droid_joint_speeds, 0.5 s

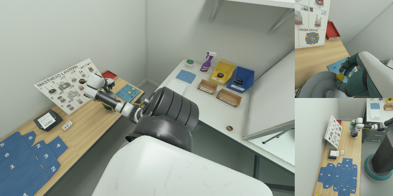R joints 20 16 89 -19 -95 63, 477 -430 972, -1 0 -100, 32 -95 -1, 21, tips 18 29 124, 24 65 125, 5 64 125, -11 43 56, -22 42 51. Torso joints 460. Base. Head -69 54. Camera 18 -72 1553, 21 -55 -81, -93 -37 0

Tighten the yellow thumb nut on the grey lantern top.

[-0.38, 0.73, 0.32, 1.62, 0.78, -1.54, 0.79, 0.000, 0.000, 0.000, 0.000, 0.000, 0.000, 0.000, 0.000, 0.000, 0.000, 0.000, 0.000, 0.000, 0.000, 0.000, 0.000, 0.000, 0.000, 0.000, 0.00, 0.00]
